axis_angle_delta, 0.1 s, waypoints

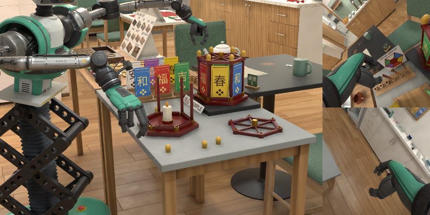R 512 -461 914, 1 -1 -100, 87 -50 2, 50, tips 15 14 124, 24 79 125, 6 80 125, -10 40 66, -22 39 59. L 606 536 990, 0 -1 -100, -88 -48 1, 24, tips 15 -27 125, 23 -66 125, 6 -66 125, -10 -40 66, -21 -39 60. Base. Camera 830 -1666 1398, -18 93 -32, 98 18 -3

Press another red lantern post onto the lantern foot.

right position: 0.0 0.0 0.0; rotation: 0.06 0.87 0.50 0.3; gripper: 5.1; thumb: 0.0 -0.1 0.0; index: 0.0 0.0 0.0; middle: 0.0 0.1 0.0; ring: 0.0 0.0 0.0; little: 0.0 0.0 0.0
left position: 0.0 0.6 -1.8; rotation: 0.70 -0.50 0.51 0.6; gripper: 2.4; thumb: 0.0 0.0 0.0; index: 0.0 0.0 0.0; middle: 0.0 0.0 0.0; ring: 0.0 0.0 0.0; little: 0.0 0.0 0.0
base: 0.0 -0.1 0.0
